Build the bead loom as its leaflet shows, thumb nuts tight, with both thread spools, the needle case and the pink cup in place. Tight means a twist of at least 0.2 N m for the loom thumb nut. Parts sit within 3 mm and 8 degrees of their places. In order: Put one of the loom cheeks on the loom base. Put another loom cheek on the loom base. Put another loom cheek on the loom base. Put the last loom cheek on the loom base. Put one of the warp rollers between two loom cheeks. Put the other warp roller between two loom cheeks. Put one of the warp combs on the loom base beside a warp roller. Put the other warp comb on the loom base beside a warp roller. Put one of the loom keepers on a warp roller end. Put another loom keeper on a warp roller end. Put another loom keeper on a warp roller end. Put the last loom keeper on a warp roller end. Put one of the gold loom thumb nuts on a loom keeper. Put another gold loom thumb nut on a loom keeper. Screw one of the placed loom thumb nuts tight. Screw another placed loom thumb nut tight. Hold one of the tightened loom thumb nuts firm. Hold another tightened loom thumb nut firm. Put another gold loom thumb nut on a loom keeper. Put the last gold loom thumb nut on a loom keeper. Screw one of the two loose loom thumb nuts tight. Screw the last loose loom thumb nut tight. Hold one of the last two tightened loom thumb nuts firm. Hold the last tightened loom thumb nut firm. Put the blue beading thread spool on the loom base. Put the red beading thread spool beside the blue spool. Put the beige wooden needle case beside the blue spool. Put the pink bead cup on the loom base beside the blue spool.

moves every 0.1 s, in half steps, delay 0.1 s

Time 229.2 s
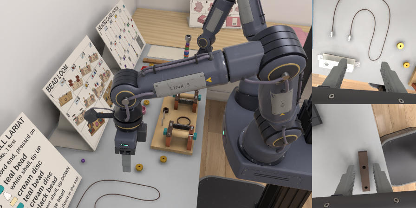C539 R562702547500600500592500461032e582569536 L488651374500600501507499600060e563569374

R502512501
hold
hold
R502500501500500500469
hold
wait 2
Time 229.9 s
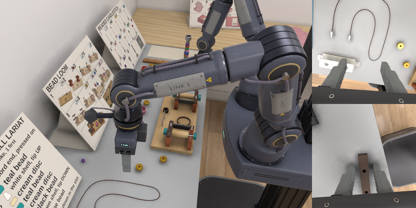C539 R562706547500600500592500461032e579571537 L488651374500600501507499600060e563569374

hold
hold
hold
hold
R502470499
R501438498
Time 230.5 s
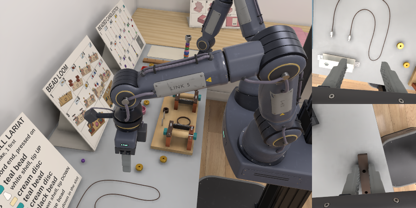C539 R562706547500600500592500461016e579571537 L488651374500600501507499600060e563569374

R500404492
R498390479500498500500e628454465
R490410439501496498500e610472479
R480446403501494498500
R474478378501492498500
